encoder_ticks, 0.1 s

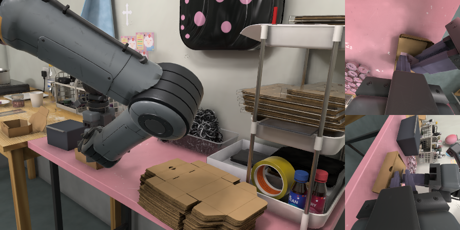R joints 53 47 -110 112 19 -12 -39, 413 -2 62, 48 80 -37, 19 32 93, 16. L joints 93 5 -120 90 -60 1 85, 453 7 52, 3 0 -100, -100 -1 -3, 0. Torso joints 464. Base. Camera -92 -762 415, 74 62 -27, 65 -76 3
2650,2578,796,3325,2269,1916,1607,16,3104,2105,680,3067,1369,2061,3017,0,464,0,0,2048

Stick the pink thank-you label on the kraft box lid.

2650,2591,794,3335,2271,1919,1602,16,3100,2104,677,3065,1372,2058,3016,0,464,0,0,2048
